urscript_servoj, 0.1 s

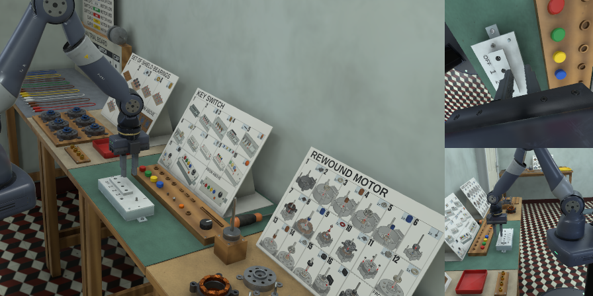R joints 25 39 101 0 41 80, 423 -169 72, 0 0 -100, 97 -26 0, 23. Torso joints 512. Base. Camera -453 -1259 747, 71 59 -38, 66 -75 8
servoj([0.4371, 0.6725, 1.7581, 0.0024, 0.7114, 1.3958])
rq_move(201)
set_torso([0.512])
set_base([0.000, 0.000, 0.0000])

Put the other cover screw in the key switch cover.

servoj([0.5272, 0.7345, 1.6327, -0.0020, 0.7728, 1.3092])
